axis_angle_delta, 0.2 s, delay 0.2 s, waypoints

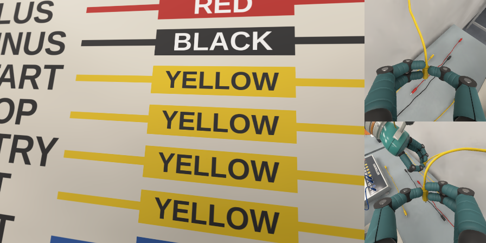R 613 5 1123, 56 57 -60, 71 -71 -1, 5, tips 0 -13 130, 12 8 130, -12 12 131. L 705 99 1058, 36 -58 -73, -84 -54 1, 5, tips 0 13 131, 12 -8 131, -12 -11 132. Base. Head 0 23. Camera 193 0 985, 92 0 -39, 0 -100 0

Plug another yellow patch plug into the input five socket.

right position: 0.0 -0.1 -0.1; rotation: -0.87 0.23 0.43 0.1; gripper: 0.0; thumb: 0.0 1.8 -1.4; index: 0.0 -1.4 -0.9; middle: 0.0 -1.6 -1.0
left position: 0.0 0.1 -0.1; rotation: 0.40 -0.41 -0.82 0.1; gripper: 0.0; thumb: 0.0 -2.0 -1.5; index: 0.0 1.5 -1.0; middle: 0.0 1.9 -1.1
base: 0.0 0.0 0.0
